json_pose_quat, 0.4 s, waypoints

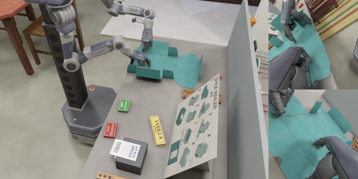R 432 -52 15, 5 1 -100, 91 42 5, 96, tips 14 -13 123, 24 106 124, 6 105 126, -10 40 66, -21 39 59. L 417 155 -1, 1 -5 -100, -10 99 -5, 32, tips 16 -14 107, 16 -78 108, 6 -43 74, -10 -40 66, -21 -39 59. Base. Camera 698 -1132 942, -19 67 -72, 97 26 -1
{"right": {"position": [0.432, -0.052, 0.015], "rotation": [0.018, 0.538, 0.843, 0.016], "gripper": 0.096, "thumb": [0.014, -0.013, 0.123], "index": [0.024, 0.106, 0.124], "middle": [0.006, 0.105, 0.126], "ring": [-0.010, 0.040, 0.066], "little": [-0.021, 0.039, 0.059]}, "left": {"position": [0.417, 0.155, -0.001], "rotation": [0.003, -0.051, 0.998, -0.024], "gripper": 0.032, "thumb": [0.016, -0.014, 0.107], "index": [0.016, -0.078, 0.108], "middle": [0.006, -0.043, 0.074], "ring": [-0.010, -0.040, 0.066], "little": [-0.021, -0.039, 0.059]}, "base": [0.000, 0.000, 0.000]}

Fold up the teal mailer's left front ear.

{"right": {"position": [0.431, -0.053, -0.005], "rotation": [0.000, 0.537, 0.844, -0.002], "thumb": [0.018, -0.005, 0.125], "middle": [0.006, 0.115, 0.126], "little": [-0.021, 0.039, 0.060]}, "left": {"position": [0.418, 0.147, 0.012], "rotation": [0.001, -0.051, 0.998, -0.027], "gripper": 0.029, "thumb": [0.017, -0.017, 0.107], "index": [0.016, -0.078, 0.107], "middle": [0.007, -0.043, 0.074], "ring": [-0.010, -0.041, 0.065]}}
